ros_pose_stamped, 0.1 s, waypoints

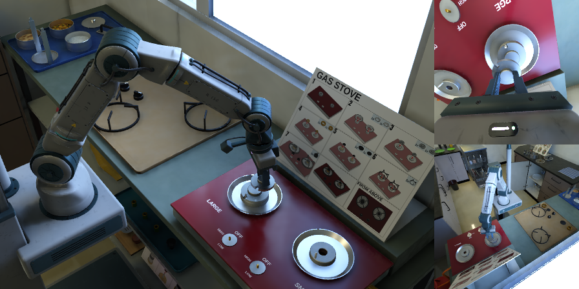R 492 -346 158, 13 -5 -99, 38 92 0, 28. Base. Camera -189 -1023 1114, 46 60 -66, 79 -61 0
pose: {position: {x: 0.4923, y: -0.3456, z: 0.1578}, orientation: {x: 0.194, y: 0.979, z: -0.013, w: 0.068}}
gripper: {position: 0.0284}
base: {forward: 0.0000, left: 0.0000, turn_left: 0.000}

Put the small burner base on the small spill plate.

pose: {position: {x: 0.4905, y: -0.4447, z: 0.1768}, orientation: {x: 0.259, y: 0.963, z: -0.018, w: 0.068}}
gripper: {position: 0.0178}
base: {forward: -0.0001, left: 0.0000, turn_left: 0.000}
